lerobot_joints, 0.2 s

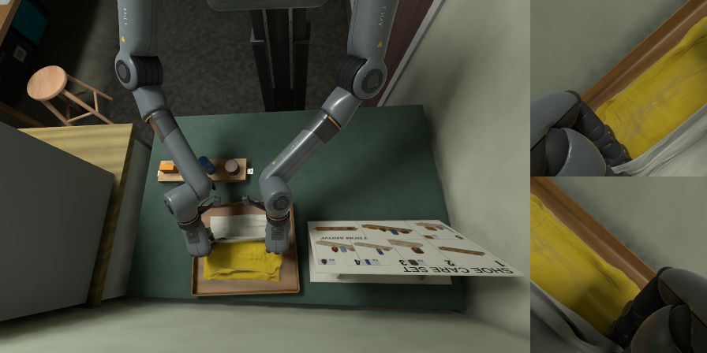R joints 32 28 -56 60 23 -32 40, 649 -172 29, 0 0 -100, 98 21 0, 1, tips 17 31 123, 24 48 124, 6 49 125, -13 47 121. L joints 32 9 -54 54 -3 -49 69, 621 35 28, -1 0 -100, -100 -7 1, 0, tips 17 -33 124, 24 -49 124, 6 -50 125, -13 -48 121. Torso joints 833. Base. Camera 665 101 827, -30 -14 -94, -10 99 -12
{"right_j1.pos": 32.5, "right_j2.pos": 28.1, "right_j3.pos": -55.7, "right_j4.pos": 60.5, "right_j5.pos": 23.2, "right_j6.pos": -32.4, "right_j7.pos": 39.6, "right_grip.pos": 1, "right_thumb_x.pos": 16.7, "right_thumb_y.pos": 30.8, "right_thumb_z.pos": 123.3, "right_index_x.pos": 23.5, "right_index_y.pos": 47.7, "right_index_z.pos": 123.8, "right_middle_x.pos": 5.6, "right_middle_y.pos": 48.6, "right_middle_z.pos": 125.3, "right_ring_x.pos": -12.6, "right_ring_y.pos": 47.4, "right_ring_z.pos": 121.0, "left_j1.pos": 31.8, "left_j2.pos": 8.6, "left_j3.pos": -54.3, "left_j4.pos": 54.2, "left_j5.pos": -3.2, "left_j6.pos": -48.8, "left_j7.pos": 68.8, "left_grip.pos": 0, "left_thumb_x.pos": 16.6, "left_thumb_y.pos": -33.5, "left_thumb_z.pos": 123.6, "left_index_x.pos": 23.6, "left_index_y.pos": -48.7, "left_index_z.pos": 124.3, "left_middle_x.pos": 5.6, "left_middle_y.pos": -49.5, "left_middle_z.pos": 125.3, "left_ring_x.pos": -12.6, "left_ring_y.pos": -47.9, "left_ring_z.pos": 121.4, "t1.pos": 832.7, "forward.pos": 0.0, "left.pos": 0.0, "turn_left.pos": 0.0}

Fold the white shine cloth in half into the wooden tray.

{"right_j1.pos": 33.1, "right_j2.pos": 27.0, "right_j3.pos": -55.9, "right_j4.pos": 58.3, "right_j5.pos": 23.3, "right_j6.pos": -31.3, "right_j7.pos": 39.3, "right_grip.pos": 0, "right_thumb_x.pos": 18.6, "right_thumb_y.pos": 49.6, "right_thumb_z.pos": 117.3, "right_index_x.pos": 22.5, "right_index_y.pos": 37.8, "right_index_z.pos": 119.0, "right_middle_x.pos": 5.6, "right_middle_y.pos": 41.9, "right_middle_z.pos": 121.9, "right_ring_x.pos": -13.0, "right_ring_y.pos": 47.3, "right_ring_z.pos": 121.0, "left_j1.pos": 32.3, "left_j2.pos": 8.0, "left_j3.pos": -54.4, "left_j4.pos": 52.4, "left_j5.pos": -3.4, "left_j6.pos": -47.6, "left_j7.pos": 69.2, "left_grip.pos": 0, "left_thumb_x.pos": 18.6, "left_thumb_y.pos": -52.4, "left_thumb_z.pos": 117.4, "left_index_x.pos": 22.5, "left_index_y.pos": -37.3, "left_index_z.pos": 119.8, "left_middle_x.pos": 5.6, "left_middle_y.pos": -43.4, "left_middle_z.pos": 122.1, "left_ring_x.pos": -12.2, "left_ring_y.pos": -47.9, "left_ring_z.pos": 121.4, "t1.pos": 832.7, "forward.pos": 0.2, "left.pos": 0.0, "turn_left.pos": 0.0}
